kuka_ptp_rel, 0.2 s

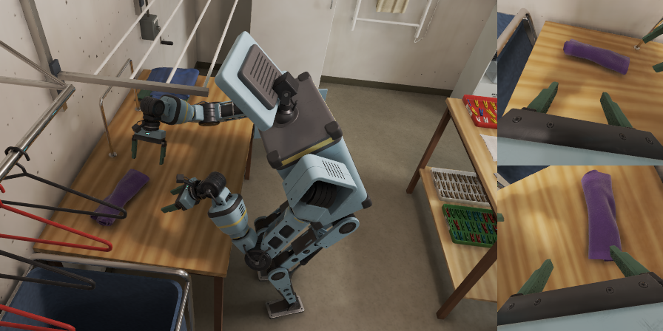R joints 87 27 -34 89 67 -99 -24, 608 -165 923, 19 42 -89, 90 -43 -1, 107. L joints 55 4 -28 127 8 -95 12, 533 61 912, 72 -31 -62, -40 -91 -2, 80. Torso joints 368. Base. Camera 497 1026 1994, -18 -70 -69, -98 19 6

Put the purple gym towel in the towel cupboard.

R: PTP_REL {A1 2.85, A2 -3.34, A3 -2.34, A4 -7.54, A5 -2.65, A6 1.36, A7 -1.92}
L: PTP_REL {A1 0.00, A2 0.02, A3 0.06, A4 -0.07, A5 0.07, A6 0.06, A7 -0.03}
